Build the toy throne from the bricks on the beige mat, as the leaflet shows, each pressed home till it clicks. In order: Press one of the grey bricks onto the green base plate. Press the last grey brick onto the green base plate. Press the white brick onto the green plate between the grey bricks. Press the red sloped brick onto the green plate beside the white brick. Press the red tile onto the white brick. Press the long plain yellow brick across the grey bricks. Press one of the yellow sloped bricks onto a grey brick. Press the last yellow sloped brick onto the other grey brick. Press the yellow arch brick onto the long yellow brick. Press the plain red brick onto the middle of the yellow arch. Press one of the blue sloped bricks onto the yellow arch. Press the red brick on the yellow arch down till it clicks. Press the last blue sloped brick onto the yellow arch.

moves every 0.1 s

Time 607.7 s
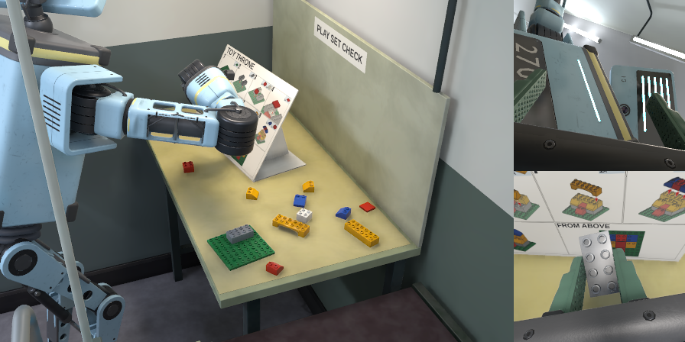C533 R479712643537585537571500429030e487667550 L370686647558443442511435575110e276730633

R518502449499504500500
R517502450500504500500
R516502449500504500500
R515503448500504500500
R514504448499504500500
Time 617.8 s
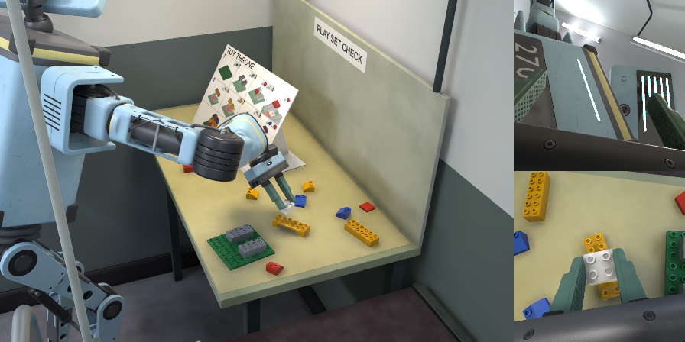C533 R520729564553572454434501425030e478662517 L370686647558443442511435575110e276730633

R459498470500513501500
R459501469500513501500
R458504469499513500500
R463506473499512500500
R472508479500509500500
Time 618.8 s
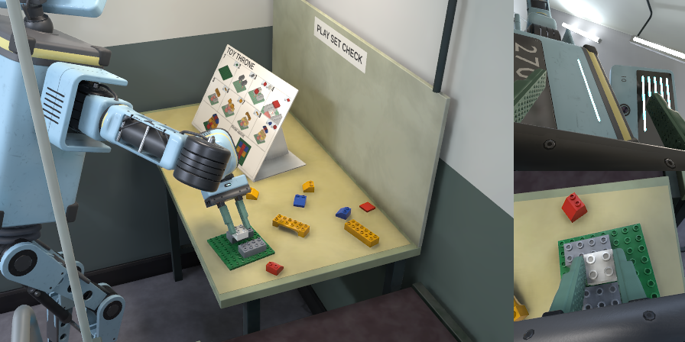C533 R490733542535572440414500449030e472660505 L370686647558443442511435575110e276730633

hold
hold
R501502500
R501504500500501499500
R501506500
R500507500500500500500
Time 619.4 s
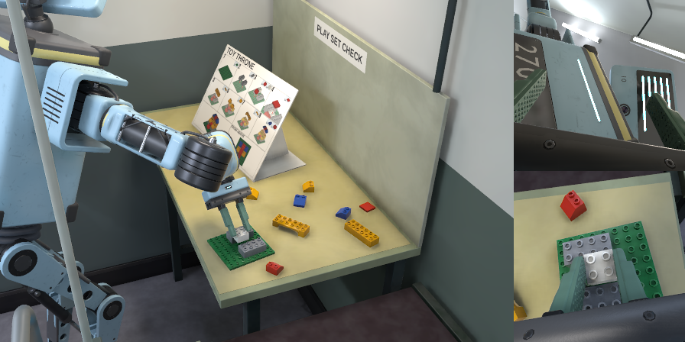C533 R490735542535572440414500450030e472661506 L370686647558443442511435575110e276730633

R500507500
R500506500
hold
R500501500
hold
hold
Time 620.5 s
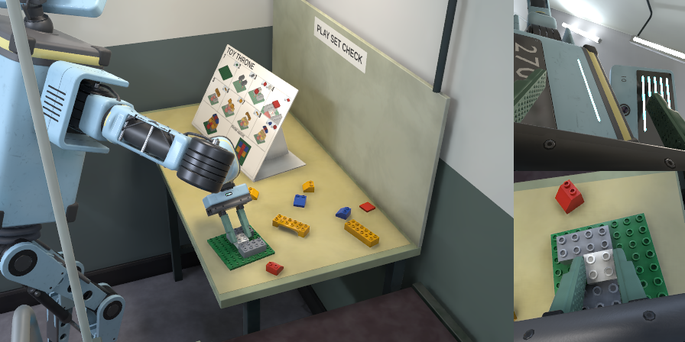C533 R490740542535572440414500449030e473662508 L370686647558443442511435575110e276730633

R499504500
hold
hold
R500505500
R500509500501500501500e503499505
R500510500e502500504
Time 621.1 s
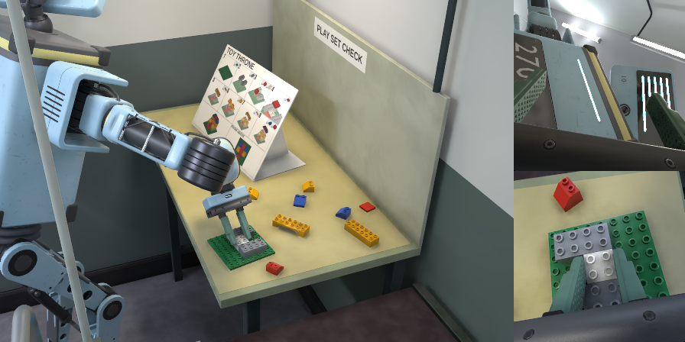C533 R490741542536571440414500449030e474662509 L370686647558443442511435575110e276730633

R500510500e501501501
hold
hold
hold
R500506500
R500502500
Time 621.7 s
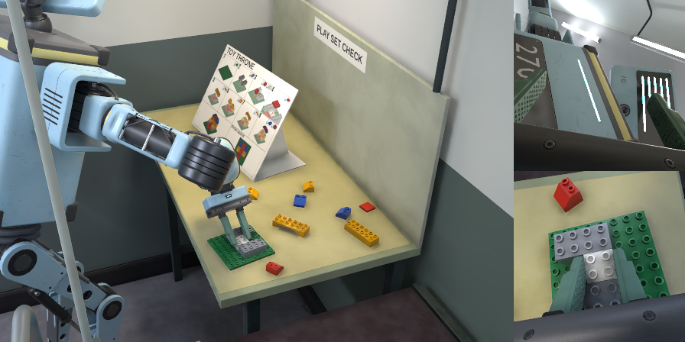C533 R490741542536571439414501450030e474663509 L370686647558443442511435575110e276730633

R500501500501500501500
hold
hold
R500501500500500501524
hold
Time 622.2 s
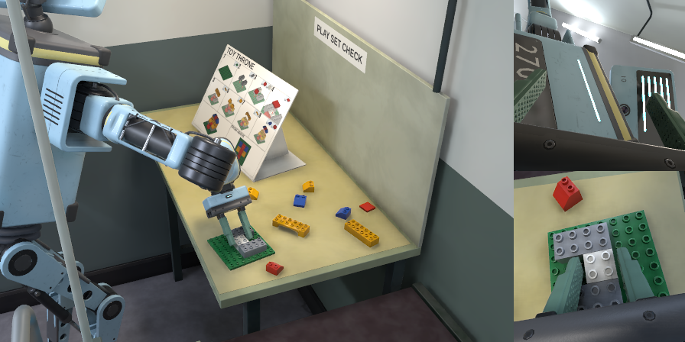C533 R490742542535572440414500449046e474662509 L370686647558443442511435575110e276730633

R500500500
hold
R500498500
R500493500
R500486500501500500500
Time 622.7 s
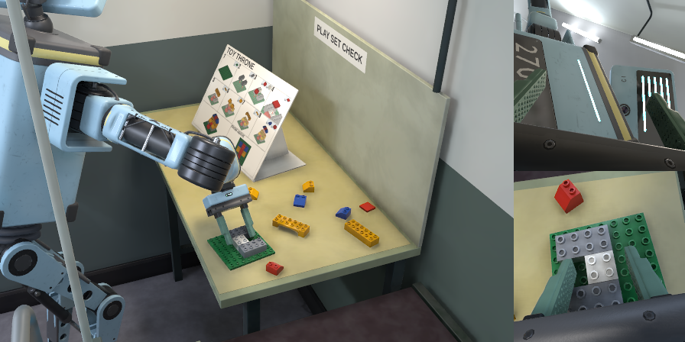C533 R490739542535572440414500449054e474662509 L370686647558443442511435575110e276730633

R502480497505503499500
R506478493509507497500
R511482488516514496500
R516489484522520496500
R518495482524524497500
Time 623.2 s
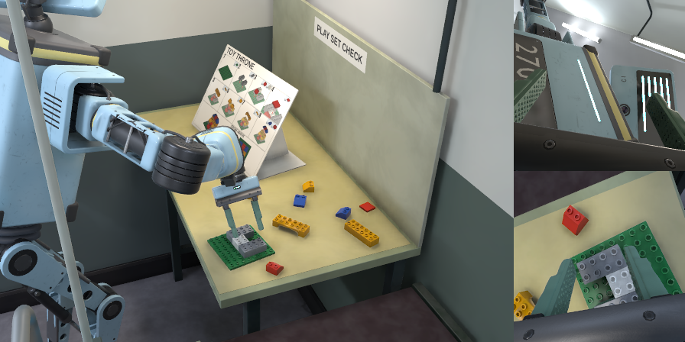C533 R495731537528583452406514470054e463654495 L370686647558443442511435575110e276730633

R518498482524525498500e469493474
R518499483523526500500e472498478
R517501483522526502500
R517504482521527503500
R517506483519527505500
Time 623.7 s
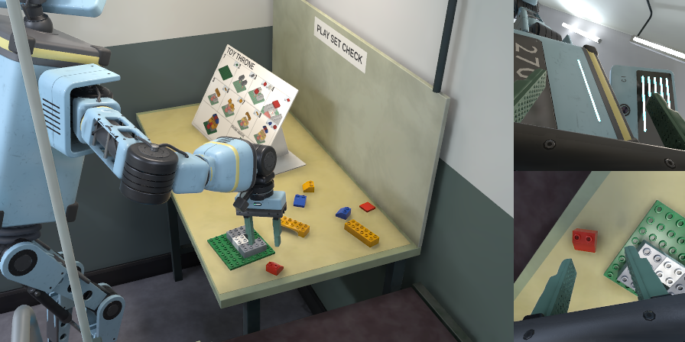C533 R505731526508599486406512532054e449652484 L370686647558443442511435575110e276730633

R515508486515523505500
R511509490511516504500
R506509494507510503500
R503508496503506502500e502505501
R502505499
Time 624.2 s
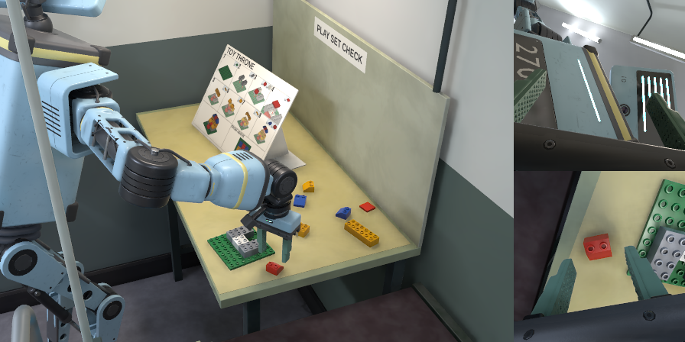C533 R510736522500600500416500555054e448654484 L370686647558443442511435575110e276730633

hold
R499501500500500500500
hold
hold
R501507500500501500500
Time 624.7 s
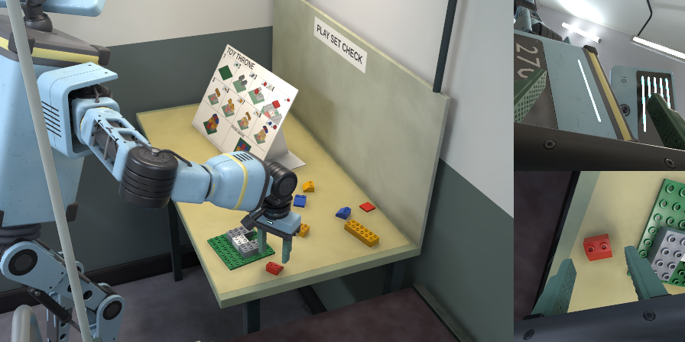C533 R510736522500600500416500555054e448654484 L370686647558443442511435575110e276730633

R502514500500502500500
R502516500
R501515500
R500512500
R500509500
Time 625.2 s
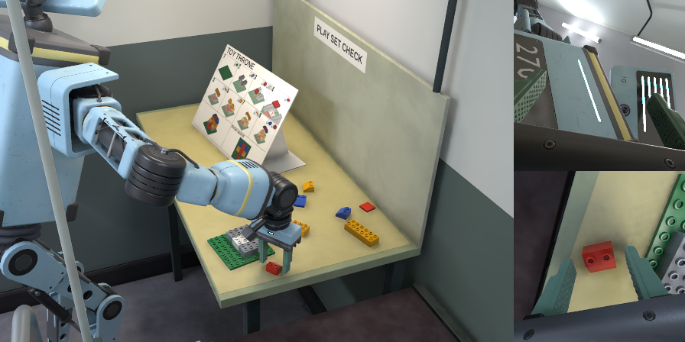C533 R511744522500600500417500556054e452654486 L370686647558443442511435575110e276730633

hold
R500501500
R500500500
hold
R500500500500500500460
R500500500500500500460
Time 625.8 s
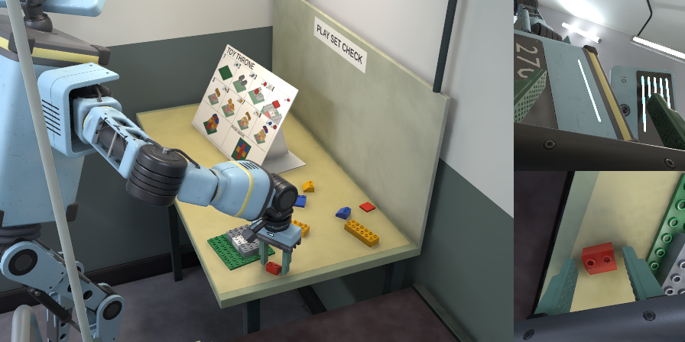C533 R511745522500600500417500556050e452654486 L370686647558443442511435575110e276730633

R500500500500500500460
R500500500500500500464
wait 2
R500499500
R500493500
R500486500
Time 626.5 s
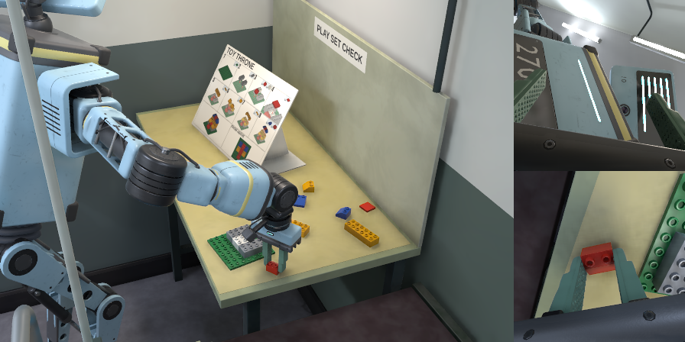C533 R511744522500600500417500556030e452654486 L370686647558443442511435575110e276730633

R499480501500496500500e491501494
R497476502500491500500
R493480504500482500500
R490487506500473501500
R489492507500468501500
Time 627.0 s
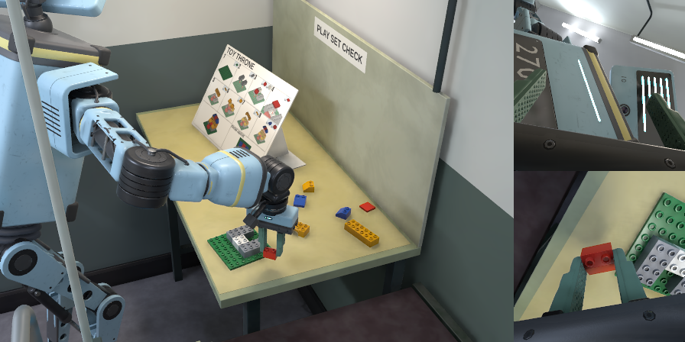C533 R508733524500600500405500532030e447653483 L370686647558443442511435575110e276730633

R488495507500468500500e493500496
R489496507500468500500e495501497
R489496507500469500500e495500497
R489497507500468501500e495498497
R489498507500468501500e495498497
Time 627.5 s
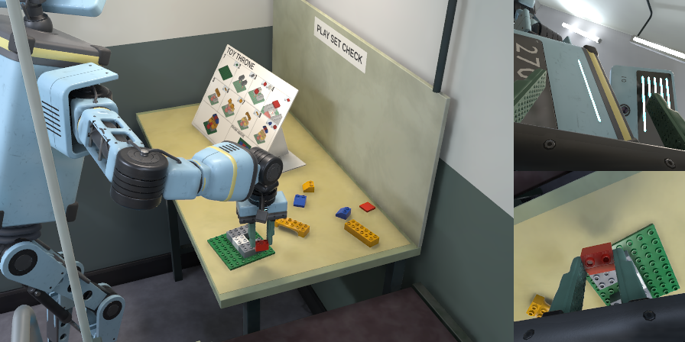C533 R502731528500600500404500471030e445653481 L370686647558443442511435575110e276730633

R489498507501469500500e496498498
R489499507501469500500e496498498
R488500507500468500500e498497499
R489499507500468500500e498498499
R489500507500469500500e498499499
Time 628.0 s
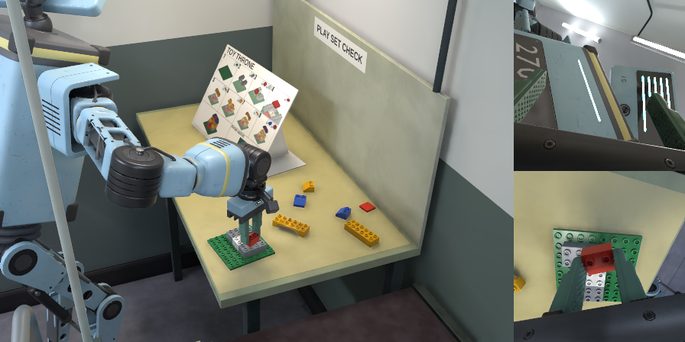C533 R495730532500600500438500421030e443651480 L370686647558443442511435575110e276730633

R488501507500468501500e498500499
R489500506500468501500e498499499
R489501506500469500500e498498499
R489502507500468500500e499497499
R489503507500468500500e500498500
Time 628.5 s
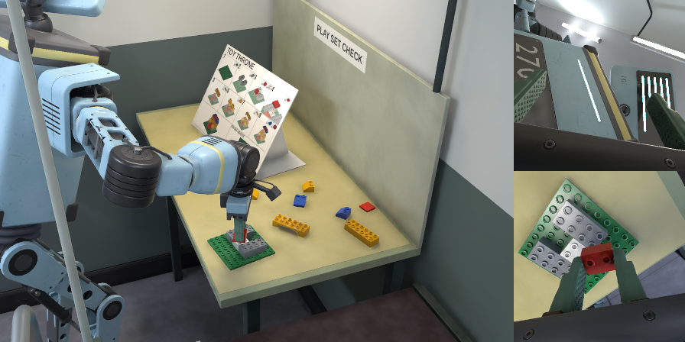C533 R489731536500600499495499400030e442651480 L370686647558443442511435575110e276730633

R489504507501469501500e500498500
R489505507501470501500e500498500
R491506506500474500500e501498500
R493506505500480500500e502500501
R496506503500487500500
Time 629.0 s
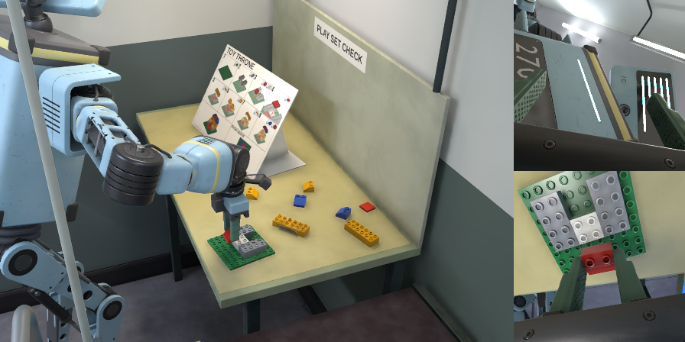C533 R484733539500600500545500411030e442650480 L370686647558443442511435575110e276730633

R498506501500493500500
R499503501500497500500
hold
hold
hold
R499502500
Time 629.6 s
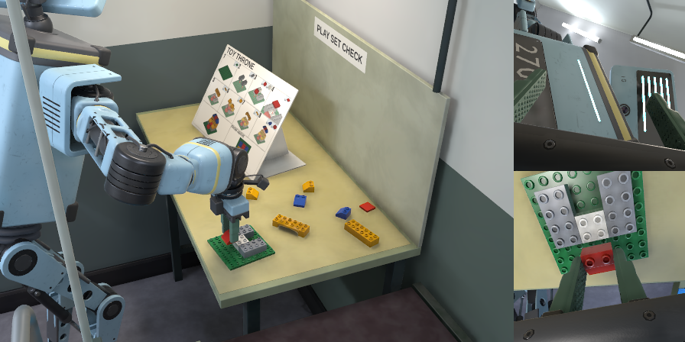C533 R483735540500600500551500414030e443650481 L370686647558443442511435575110e276730633

R498505500501501500500
R499509500
R500512499
R500511500
R500509500
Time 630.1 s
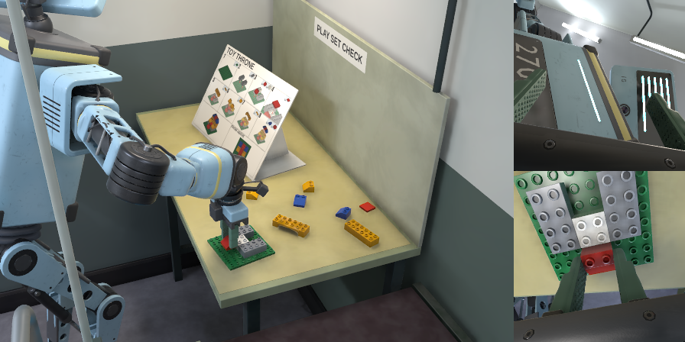C533 R483740539500600500550500413030e445650482 L370686647558443442511435575110e276730633

R501506500
R501504501
R501504501
R500504500
hold
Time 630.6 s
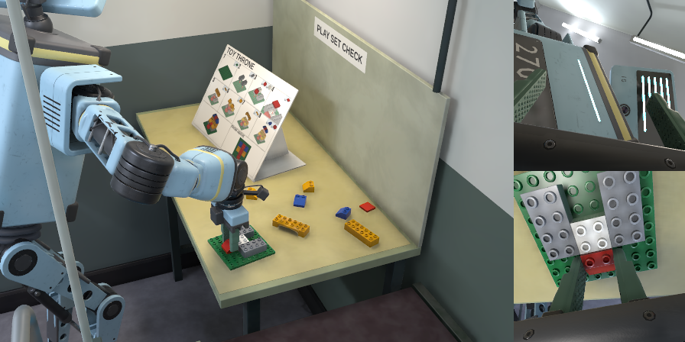C533 R483742540500600501550500413030e446650482 L370686647558443442511435575110e276730633

hold
R500505500
R500509500500500500500
R500510500
R500510499
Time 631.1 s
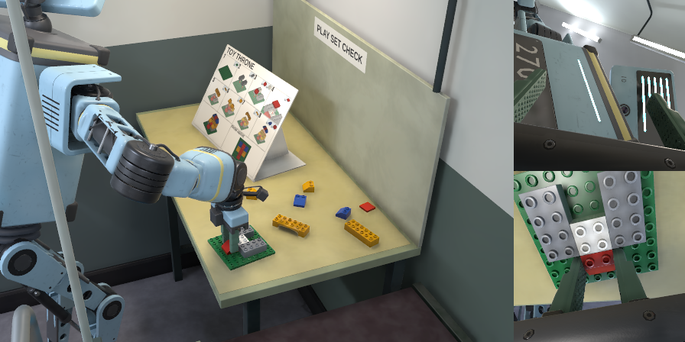C533 R483743540501600501550500414030e447650483 L370686647558443442511435575110e276730633

R500511499
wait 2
R500506499
R500502499e498504499
R500501500e498503498
hold
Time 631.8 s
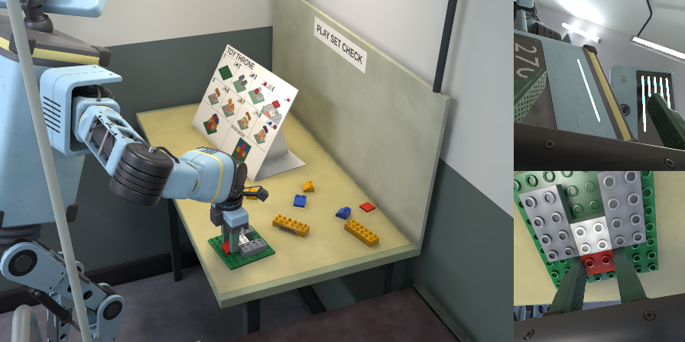C533 R483743540501600501550500414030e446651482 L370686647558443442511435575110e276731633

hold
hold
R500500500500500500500
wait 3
R500500500500500500524
hold
hold
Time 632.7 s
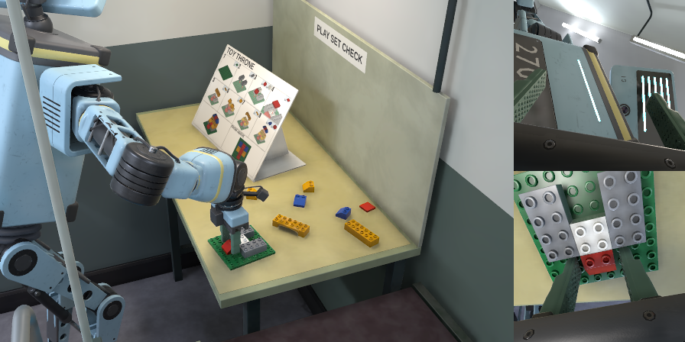C533 R483743540501600501550500414050e446651482 L370686647558443442511435575110e276730633

hold
hold
R500495500
R500489499
R505483502501500499500
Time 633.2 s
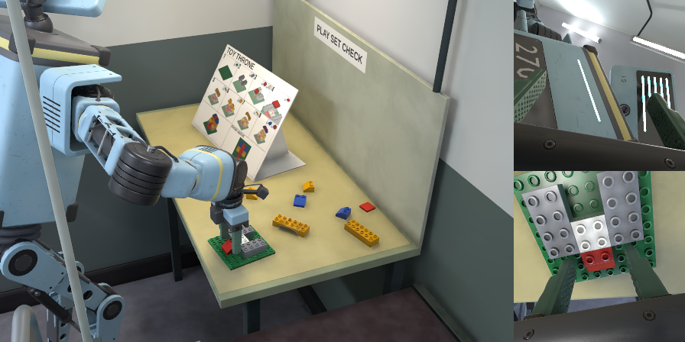C533 R483741540501600501550500413054e445651482 L370686647558443442511435575110e276730633

R512479507502499498500
R526482514504499495500
R540488520505499492500e515509509
R547492524506499491500
R548494524507499491500
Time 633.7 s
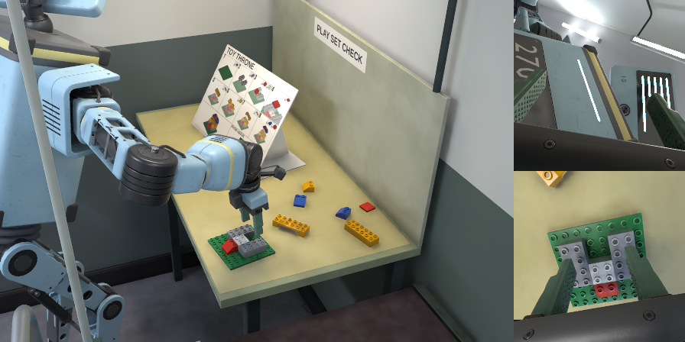C533 R500733548511599508552501414054e450653485 L370686647558443442511435575110e276730633

R548496524507499491500
R548497524506498490500
R548497525506498490500
R548498525506499490500
R548499524507499490500
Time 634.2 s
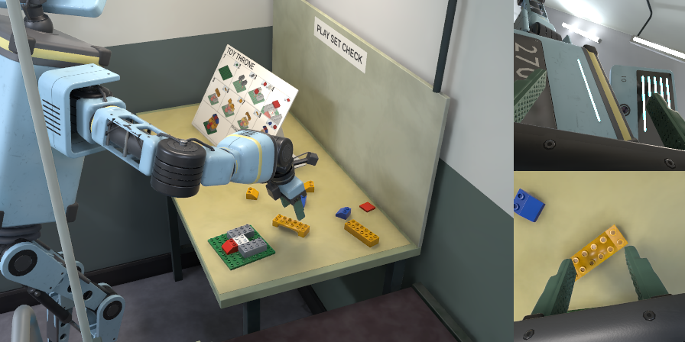C533 R526730561528594520554502416054e463655495 L370686647558443442511435575110e276730633

R548500524507499490500
R548500524506499490500
R547501525506499490500
R547502524506499490500
R547503523506499490500e521505532
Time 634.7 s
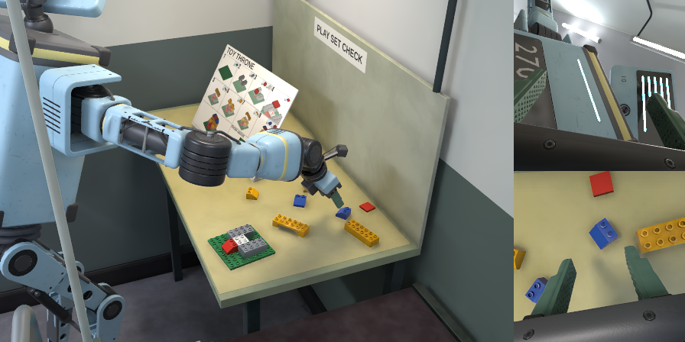C533 R553730575544584532557502418054e474658509 L370686647558443442511435575110e276730633

R548504524506499490500
R547503524506499489500
R539507519505499491500
R529508514504500494500
R518508508503500496500
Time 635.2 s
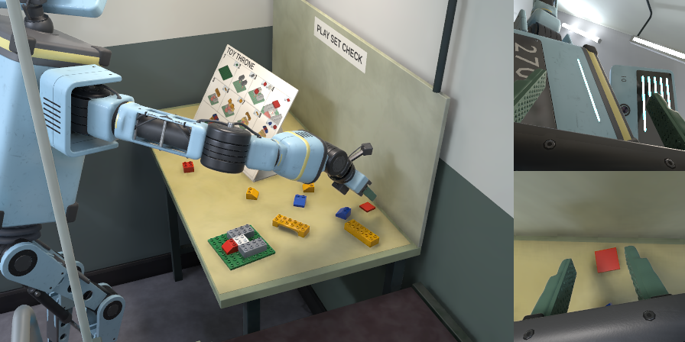C533 R575733586556573540558501419054e483664528 L370686647558443442511435575110e276731633

R510507504
R505504501500500499500
R501502500500500499500
hold
hold
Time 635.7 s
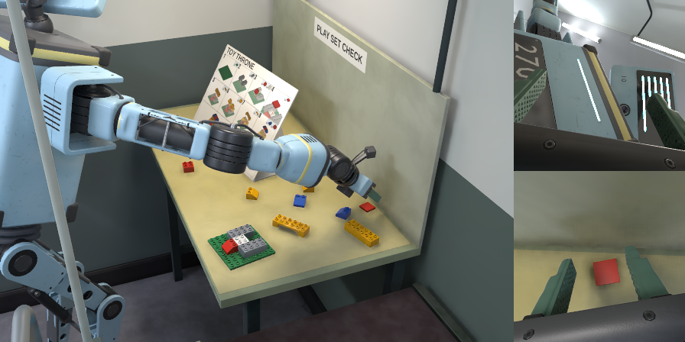C533 R578735587557571541559500419054e484666531 L370686647558443442511435575110e276731633

R501509499500501500500
R502518499500503500500
R501520500
R501515500
R500511500
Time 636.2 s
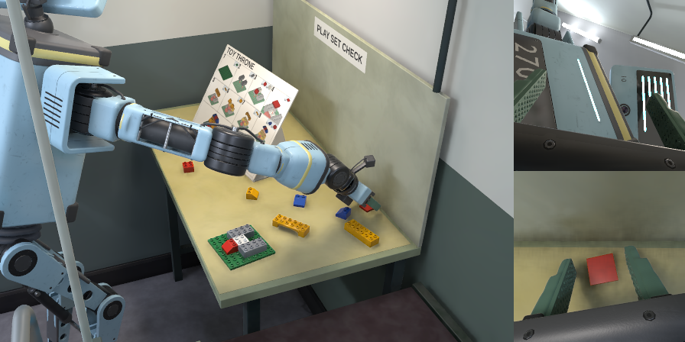C533 R579742587558571540556500417054e484670534 L370686647558443442511435575110e276731633

R500509500
R500506500
R500504500
hold
hold
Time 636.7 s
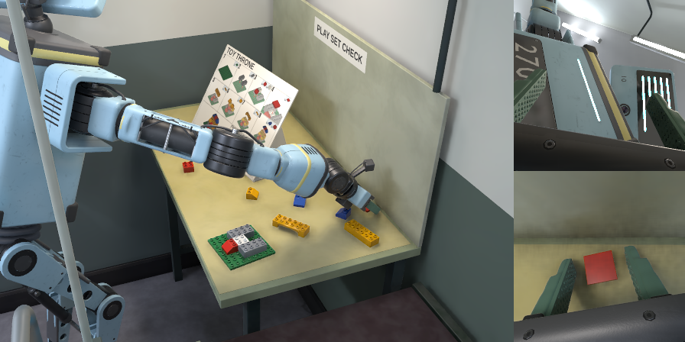C533 R579744587559570540556500417054e484672535 L370686647558443442511435575110e276731633

hold
R499500500
R499498500
hold
hold
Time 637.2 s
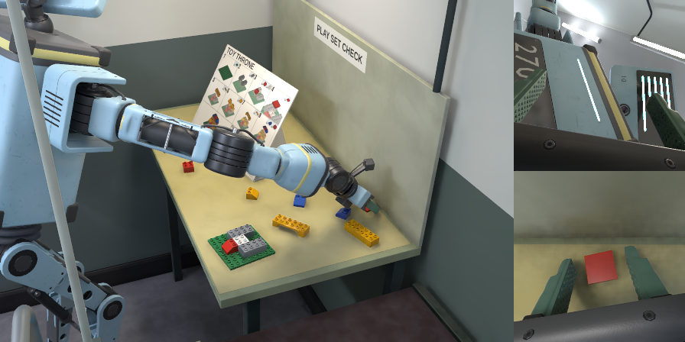C533 R578744587559571540556500417054e484671535 L370686647558443442511435575110e276731633

hold
R500500500
R500500500500500500460
R500500500500500500460
R500500500500500500460
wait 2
R500500500500500500460
hold
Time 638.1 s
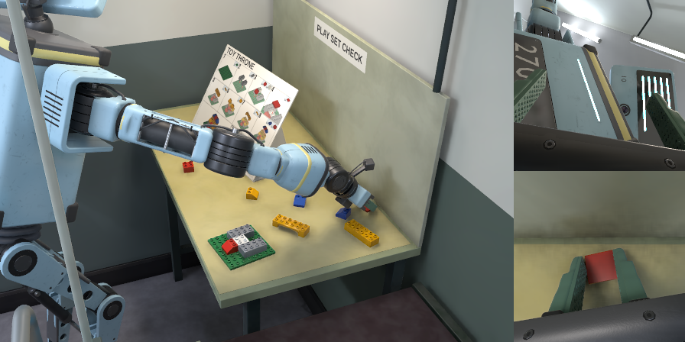C533 R578744587559571540556500417031e484671535 L370686647558443442511435575110e276731633

hold
R500499500
R500493500
R500486500
R499480500
R497480498500502500500
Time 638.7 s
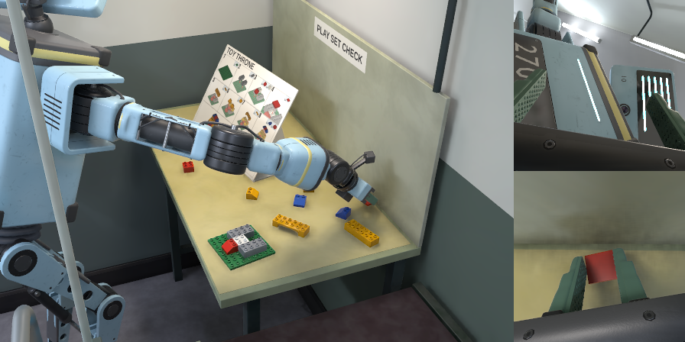C533 R578738587559570540556500417030e484668532 L370686647558443442511435575110e276731633

R494485496499504500500
R491491495500505500500
R489494494500506500500
R487495493500507500500
R485495492500508500500e495492485
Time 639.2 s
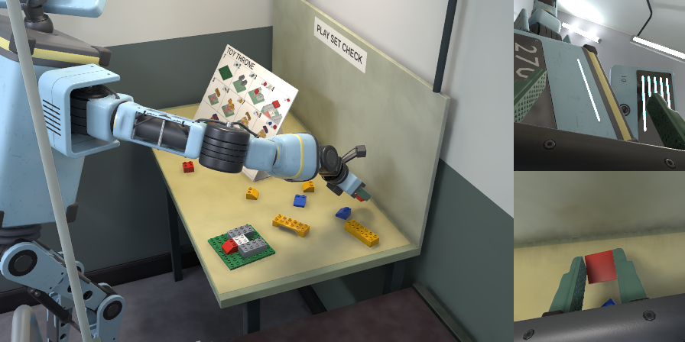C533 R572733583563571533547500412030e482662524 L370686647558443442511435575110e276731633

R483496491500510500500
R479495489500512500500
R474496486500515500500
R468495482500518500500
R462495479500522500500
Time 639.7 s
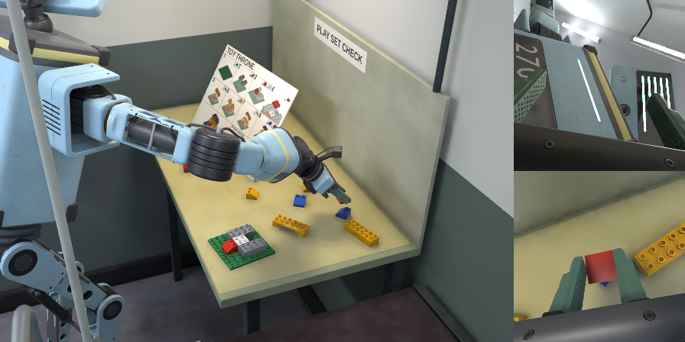C533 R559731577568571517525500403030e477659513 L370686647558443442511435575110e276730633

R457495477500524500500
R453496476500526500500
R451498475499527500500
R451500475499527500500
R451500474500527500500
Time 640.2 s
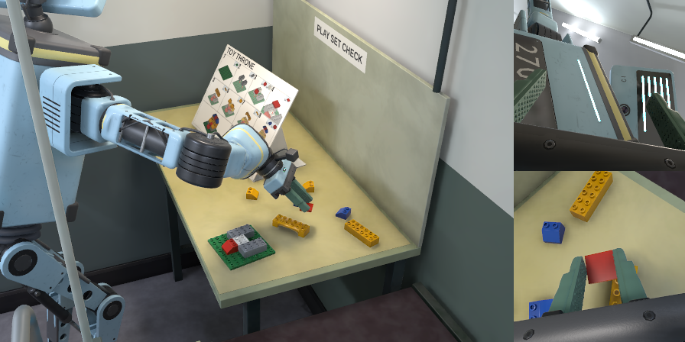C533 R531729563568570480472501404030e472659506 L370686647558443442511435575110e276730633

R450501473500527501500
R450502474499528501500
R450504475499528501500
R448505474499528501500
R450507474499527501500
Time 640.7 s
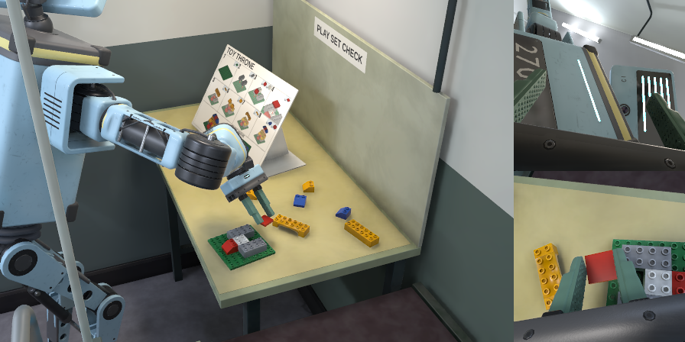C533 R506730550552570452432501427030e472659506 L370686647558443442511435575110e276730633

R458508479500523501500
R469508485500517502500
R480509491499511502500
R489508495499506501500
hold
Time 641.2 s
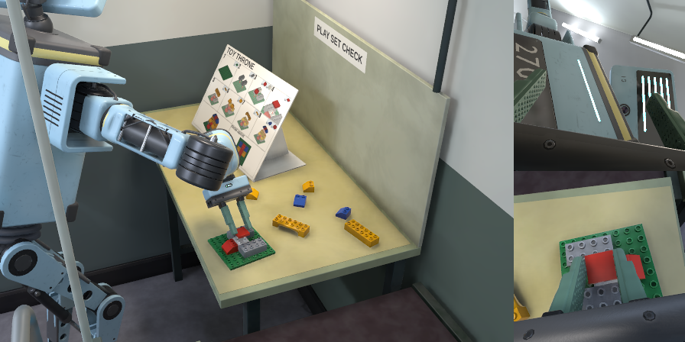C533 R490734542536570439414500449030e473660507 L370686647558443442511435575110e276730633

R499502499
hold
hold
R500504501501501500500
R500508501
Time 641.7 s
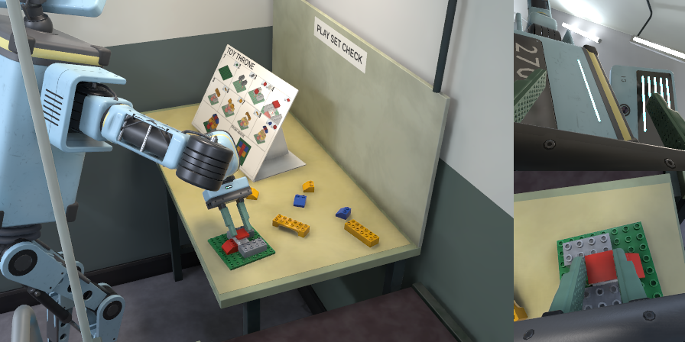C533 R490735542535571439413500450030e473661507 L370686647558443442511435575110e276730633

R500508500
R500505500
R499504500
R499504500
R500503500
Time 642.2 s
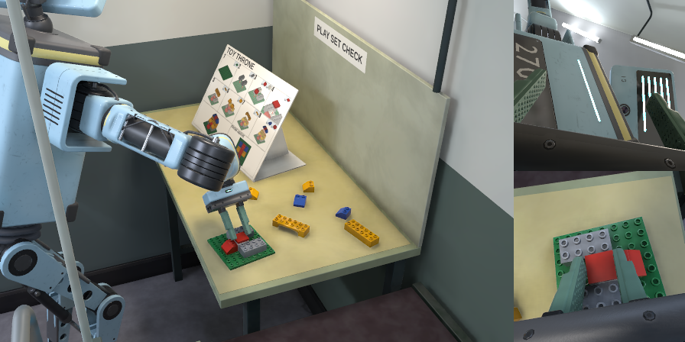C533 R490738542535571439413500450030e473662508 L370686647558443442511435575110e276730633

hold
hold
R500506500501500501500
R500510500
R500511500
R500513500502500501500
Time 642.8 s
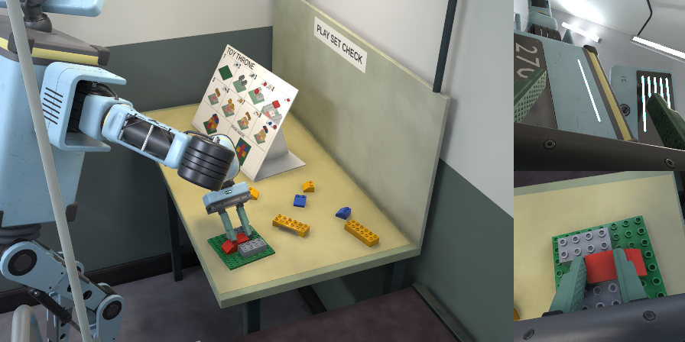C533 R490739542535570438413500450031e474662509 L370686647558443442511435575110e276730633

hold
R500512500
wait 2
R500506500
R500502500502500501500
R500500500
